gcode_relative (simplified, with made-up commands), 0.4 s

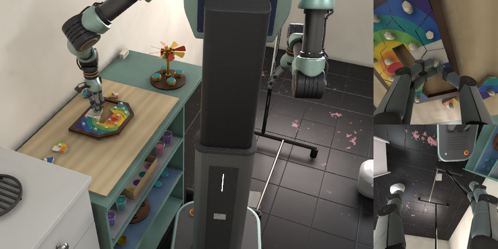R 258 -242 969, 0 0 -100, 0 100 0, 126, tips 0 -75 146, 12 74 147, -12 74 147. L 182 555 848, -7 -2 -100, 63 77 -6, 3, tips 0 11 146, 12 -12 147, -12 -6 146. Base. Camera -1249 35 1955, 77 7 -63, 10 -100 1

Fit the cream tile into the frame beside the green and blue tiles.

T2 G91 G1 X-0.4 Y-0.2 Z-2.5 A0.0 B0.0 C0.0 S4.1
T2 M100 (thumb) 0.0 5.0 1.2
T2 M100 (index) 0.0 -7.0 1.7
T2 M100 (middle) 0.0 -2.3 0.1
